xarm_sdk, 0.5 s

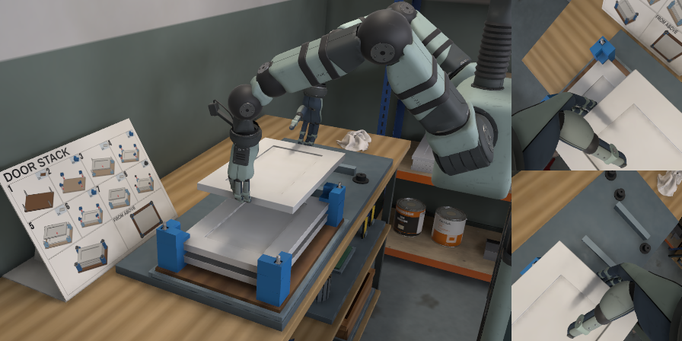R 497 5 231, 13 72 -68, -6 -68 -73, 81, tips 12 -10 103, 18 88 104, 3 91 105, -11 90 102. L 500 312 232, 10 -73 -68, 4 -68 73, 81, tips 13 10 103, 18 -88 105, 3 -91 105, -11 -90 102. Base. Camera 35 1260 716, 38 -83 -41, -90 -43 3
right.set_servo_cartesian([497.2, 5.1, 231.4, -133.0, -2.5, -7.8])
right.set_gripper_position(850)
right.move_thumb(12.3, -10.0, 103.4)
right.move_index(17.5, 88.4, 104.4)
right.move_middle(3.3, 90.9, 104.9)
right.move_ring(-10.5, 90.2, 102.2)
left.set_servo_cartesian([500.3, 311.6, 232.2, 132.7, -2.3, 6.0])
left.set_gripper_position(850)
left.move_thumb(12.6, 10.1, 103.3)
left.move_index(17.7, -88.2, 104.5)
left.move_middle(3.3, -90.9, 104.9)
left.move_ring(-10.6, -90.0, 102.1)
base.move(0.0, 0.0, 0.0)

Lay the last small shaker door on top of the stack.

right.set_servo_cartesian([491.2, 117.0, 215.4, -129.6, -3.1, -7.5])
right.set_gripper_position(761)
right.move_thumb(12.3, -9.9, 103.2)
right.move_index(16.6, 81.3, 106.6)
right.move_middle(2.4, 65.8, 106.0)
right.move_ring(-9.8, 75.7, 105.2)
left.set_servo_cartesian([495.0, 389.0, 213.0, 130.0, -2.4, 5.3])
left.set_gripper_position(753)
left.move_thumb(12.6, 10.1, 103.7)
left.move_index(16.8, -80.1, 106.5)
left.move_middle(3.1, -64.0, 105.8)
left.move_ring(-10.5, -73.5, 105.0)
base.move(0.0, 0.2, 0.0)
